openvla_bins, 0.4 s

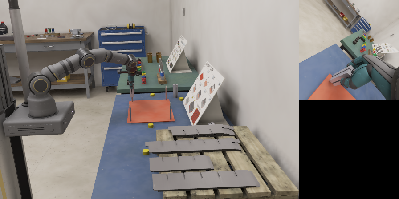R -114 -81 1993, 5 95 31, -2 -31 95, 21, tips 13 22 104, 20 56 106, 5 56 105. Base. Camera 1444, -3 -95 -32

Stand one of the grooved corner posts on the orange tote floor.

129 144 134 128 128 128 19 127 123 130 129 130 128 128 131 130 128 128 128
